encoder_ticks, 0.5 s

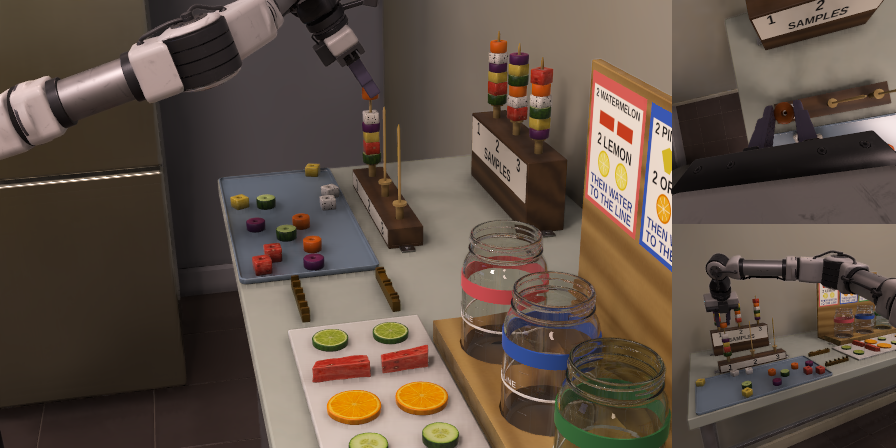R joints 1 107 -88 78 -101 82 66, 800 399 197, 49 12 -86, 23 -97 0, 26. Torso joints 624. Base. Camera 839 -1265 643, -6 92 -39, 100 5 -4
2058,3263,1043,2939,894,2981,2797,26,624,0,0,2048

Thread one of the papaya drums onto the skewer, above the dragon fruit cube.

2060,3255,1036,2945,889,2975,2802,24,623,0,0,2048
